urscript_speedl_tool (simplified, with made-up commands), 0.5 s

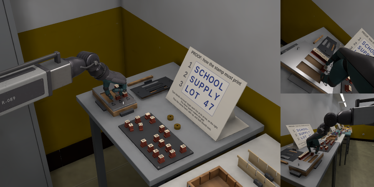R -133 904 1333, -1 100 1, 85 0 53, 13, tips 15 25 122, 15 70 123, 7 36 86, -8 32 78, -18 32 70. Base. Camera 963, -2 56 83, 100 4 0

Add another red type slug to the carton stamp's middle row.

speedl(in_tool([-0.106, 0.007, -0.026, 0.00, 0.00, -0.01]), a=5)
rq_move(229)
set_thumb([0.001, 0.009, -0.002])
set_index([0.001, -0.006, -0.001])
set_middle([0.000, 0.000, 0.000])
set_ring([0.000, 0.000, 0.000])
set_little([0.000, 0.000, 0.000])
set_base([0.000, 0.000, 0.000])
